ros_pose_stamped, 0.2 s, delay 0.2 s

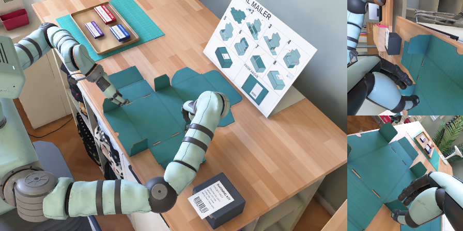R 592 -153 118, 4 0 -100, 0 100 0, 18, tips 13 25 104, 18 55 105, 4 56 105. L 442 44 130, 58 1 -81, 0 100 1, 20, tips 13 -24 104, 18 -54 105, 4 -58 105. Base. Camera 145 -790 1108, 32 54 -78, 86 -51 0
right_pose: {position: {x: 0.5924, y: -0.1535, z: 0.1180}, orientation: {x: -0.001, y: 1.000, z: -0.001, w: 0.022}}
right_gripper: {position: 0.0178}
right_thumb: {thumb_x: 0.0133, thumb_y: 0.0251, thumb_z: 0.1038}
right_index: {index_x: 0.0177, index_y: 0.0547, index_z: 0.1048}
right_middle: {middle_x: 0.0037, middle_y: 0.0562, middle_z: 0.1049}
left_pose: {position: {x: 0.4416, y: 0.0443, z: 0.1303}, orientation: {x: 0.000, y: 0.952, z: 0.003, w: 0.305}}
left_gripper: {position: 0.0197}
left_thumb: {thumb_x: 0.0129, thumb_y: -0.0236, thumb_z: 0.1039}
left_index: {index_x: 0.0177, index_y: -0.0540, index_z: 0.1050}
left_middle: {middle_x: 0.0037, middle_y: -0.0578, middle_z: 0.1052}
base: {forward: 0.0000, left: 0.0000, turn_left: 0.000}

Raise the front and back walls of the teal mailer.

right_pose: {position: {x: 0.6156, y: -0.1328, z: 0.1234}, orientation: {x: 0.003, y: 0.999, z: 0.000, w: 0.036}}
right_gripper: {position: 0.0235}
right_thumb: {thumb_x: 0.0125, thumb_y: 0.0210, thumb_z: 0.1045}
right_index: {index_x: 0.0177, index_y: 0.0567, index_z: 0.1051}
right_middle: {middle_x: 0.0037, middle_y: 0.0575, middle_z: 0.1052}
left_pose: {position: {x: 0.4180, y: -0.0215, z: 0.1228}, orientation: {x: 0.000, y: 0.933, z: -0.001, w: 0.360}}
left_gripper: {position: 0.0249}
left_thumb: {thumb_x: 0.0127, thumb_y: -0.0202, thumb_z: 0.1044}
left_index: {index_x: 0.0177, index_y: -0.0575, index_z: 0.1054}
left_middle: {middle_x: 0.0037, middle_y: -0.0578, middle_z: 0.1050}
